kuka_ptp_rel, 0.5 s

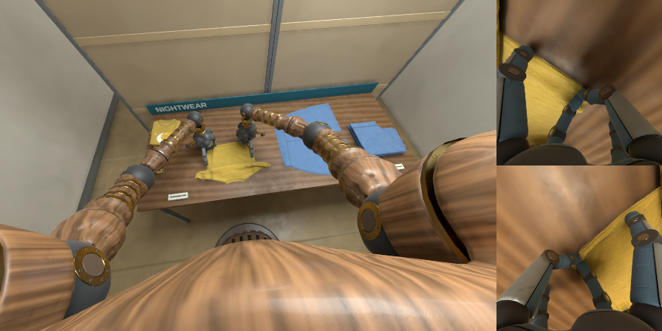R joints 21 53 -89 56 60 -70 -63, 753 -101 18, -1 5 -100, -20 98 5, 0, tips 0 -11 177, 116 0 177, 0 7 174, -116 0 177. L joints 27 44 -73 61 45 -78 -71, 742 152 19, -1 -5 -100, 20 98 -5, 0, tips 0 9 175, 116 0 177, 0 -4 172, -115 0 177. Torso joints 545. Base. Camera 102 -10 969, 44 -7 -89, -16 -99 0

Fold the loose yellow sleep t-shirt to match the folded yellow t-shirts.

R: PTP_REL {A1 -0.61, A2 0.63, A3 1.69, A4 -1.90, A5 0.71, A6 0.29, A7 -0.08}
L: PTP_REL {A1 -1.19, A2 1.24, A3 1.93, A4 -2.34, A5 1.20, A6 0.70, A7 0.04}
L: SET_thumb({thumb_x 0.0, thumb_y 11.1, thumb_z 8.8})
L: SET_index({index_x 14.5, index_y 0.0, index_z -9.3})
L: SET_middle({middle_x -0.2, middle_y -15.6, middle_z 13.1})
L: SET_ring({ring_x -15.4, ring_y 0.0, ring_z -9.5})
